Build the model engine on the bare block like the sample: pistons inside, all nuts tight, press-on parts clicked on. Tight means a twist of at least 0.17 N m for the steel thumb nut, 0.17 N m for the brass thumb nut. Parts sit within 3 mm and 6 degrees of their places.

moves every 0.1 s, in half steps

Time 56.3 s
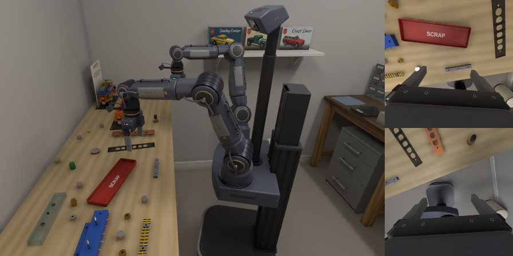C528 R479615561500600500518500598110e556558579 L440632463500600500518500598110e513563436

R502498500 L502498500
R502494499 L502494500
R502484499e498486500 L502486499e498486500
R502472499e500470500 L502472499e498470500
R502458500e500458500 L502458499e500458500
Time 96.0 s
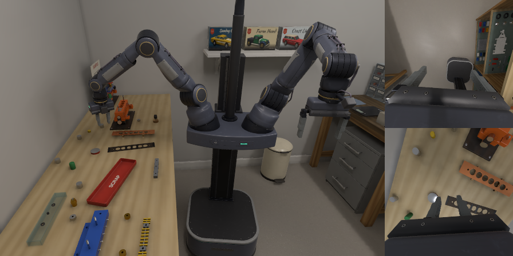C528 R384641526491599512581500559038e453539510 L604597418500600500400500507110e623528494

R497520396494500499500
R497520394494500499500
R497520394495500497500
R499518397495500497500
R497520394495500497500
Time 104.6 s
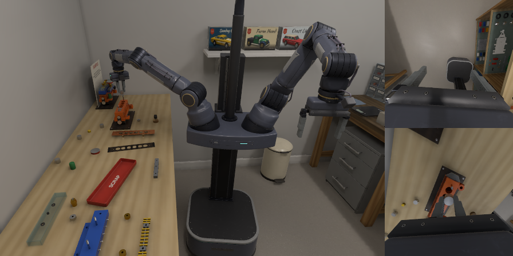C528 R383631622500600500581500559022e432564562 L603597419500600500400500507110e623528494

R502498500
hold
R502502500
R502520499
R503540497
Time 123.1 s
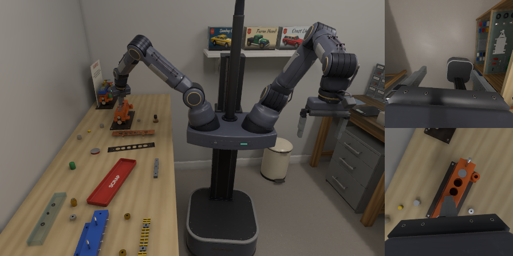C528 R385644602477593530581500559000e439546534 L604597418500600500400500507110e623529494

R501532502
R501534502
R501528502
R504520501
hold
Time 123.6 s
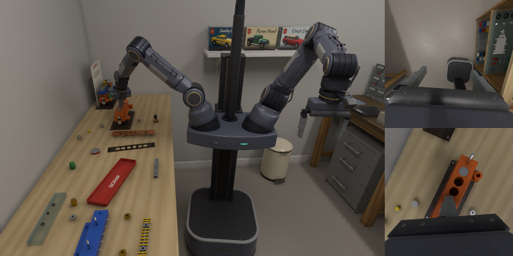C528 R385648602477592531581501559000e438548535 L604597418500600500400500507110e623529494

hold
R504508501
R504498501
R504488501
R500480498500500500538
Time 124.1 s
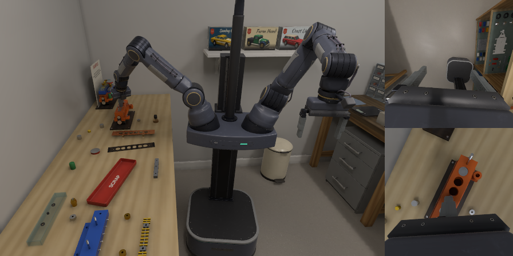C528 R385647602478593530581500559000e438548534 L603597418500600500400500507110e623529494

R489478485498496500500
R475484467497488497500
R456492446497480497500
R442498428495476497500
R438506419495474495500
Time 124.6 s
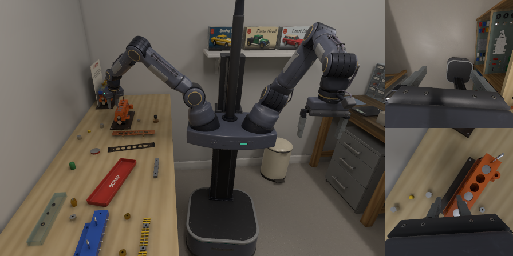C528 R374644589476594524571500570038e438547531 L604597418500600500400500507110e623529494

R439510421495474495500
R437516421495472495500
R438522419497472495500
R438526419497472495500
R436526418495472495500
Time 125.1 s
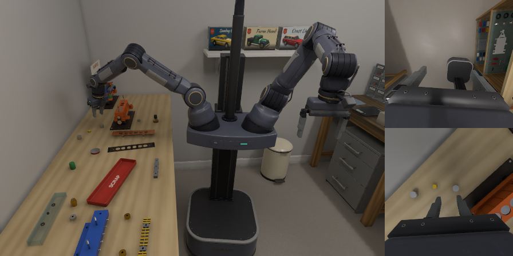C528 R358650567476596515551499586038e433554526 L603597418500600500400500507110e623529494

R437524421495472495500
R439524421495472495500
R441524421497472495500
R444524426497474495500
R453518439497478495500
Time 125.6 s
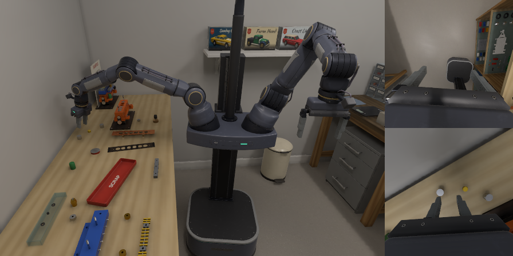C528 R342657546479598507529499596038e425568524 L603597418500600500400500507110e623529494

R467512459497484497500
R484504480
hold
R502498500
hold
R501502502
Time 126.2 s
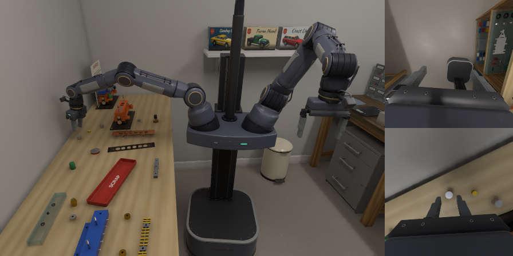C528 R339658542480598505524500597038e423574524 L604597418500600500400500507110e623529494

R500516502
R497532503
R497542503
R499542504
R501540502
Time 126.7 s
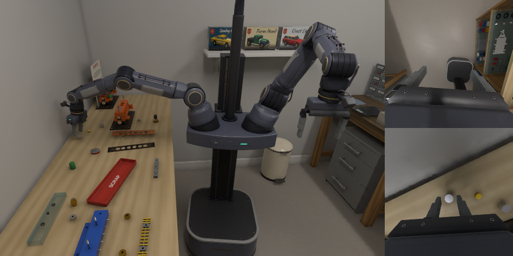C528 R338666542480598505524500597038e421580525 L603597418500600500400500507110e623529494

R502532500
R502516500
hold
R501498502
R501498502500500500492
hold
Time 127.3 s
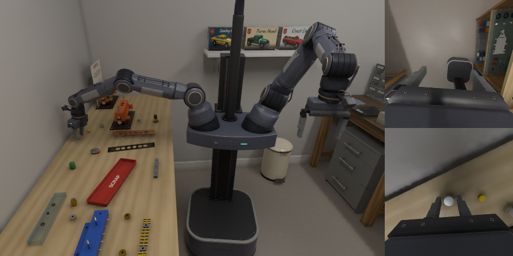C528 R338671542480598505524500597038e420583525 L604597418500600500400500507110e623529494

hold
R504498501500500500492
hold
R502498500500500500492
hold
